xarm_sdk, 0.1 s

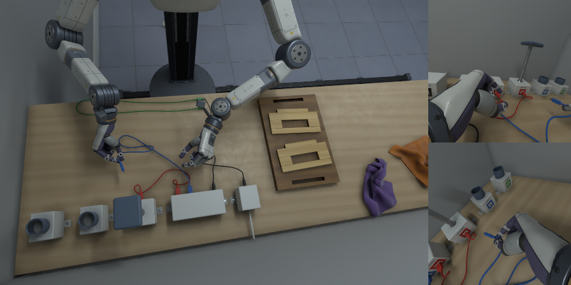R 612 -280 78, 60 49 -63, 41 -87 -28, 0, tips 15 41 123, 17 53 124, 7 44 67, -10 42 59, -22 40 54. L 645 -61 101, 32 -78 -53, -92 -13 -36, 12, tips 16 -28 124, 15 -66 125, 6 -44 74, -10 -40 66, -22 -39 60. Base. Camera 826 -81 907, -27 16 -95, 14 98 13
right.set_servo_cartesian([611.7, -280.4, 78.5, -155.7, -46.3, 7.1])
right.set_gripper_position(0)
right.move_thumb(15.4, 41.4, 122.8)
right.move_index(16.7, 53.1, 124.2)
right.move_middle(6.6, 44.0, 66.6)
right.move_ring(-9.8, 41.8, 59.1)
right.move_little(-21.5, 40.4, 53.9)
left.set_servo_cartesian([644.6, -60.7, 100.7, -145.9, -49.8, -109.2])
left.set_gripper_position(109)
left.move_thumb(15.6, -27.7, 124.3)
left.move_index(15.1, -66.2, 125.2)
left.move_middle(6.3, -43.7, 74.2)
left.move_ring(-9.9, -40.4, 65.8)
left.move_little(-21.7, -38.9, 59.9)
base.move(0.0, 0.0, 0.0)

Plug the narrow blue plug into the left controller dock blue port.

right.set_servo_cartesian([638.0, -325.9, 66.0, -167.6, -47.9, 1.5])
right.set_gripper_position(4)
right.move_thumb(15.4, 44.3, 121.8)
right.move_index(16.8, 50.6, 123.1)
right.move_middle(6.6, 44.5, 64.4)
right.move_ring(-9.8, 42.7, 57.2)
right.move_little(-21.3, 41.3, 52.6)
left.set_servo_cartesian([676.2, -56.4, 89.5, -157.2, -53.4, -95.7])
left.set_gripper_position(107)
left.move_thumb(15.4, -27.8, 124.3)
left.move_index(14.8, -66.1, 125.2)
left.move_middle(6.2, -43.8, 74.5)
left.move_ring(-10.0, -40.5, 65.3)
left.move_little(-21.2, -38.9, 59.4)
